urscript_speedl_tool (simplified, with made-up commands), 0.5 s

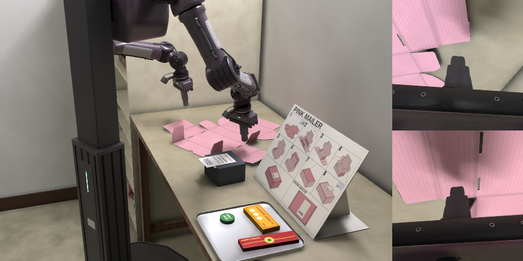R 194 768 1762, 11 99 12, -70 -1 71, 0. L -50 721 2061, 14 98 10, -47 -3 88, 0. Base. Camera 827, 0 38 92, 100 0 0

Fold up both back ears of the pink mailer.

right: speedl(in_tool([0.016, 0.039, 0.083, 0.00, 0.00, 0.00]), a=5)
right: rq_move(254)
left: speedl(in_tool([-0.047, 0.041, 0.089, -0.06, -0.05, -0.54]), a=5)
left: rq_move(254)
set_base([0.000, 0.000, 0.000])
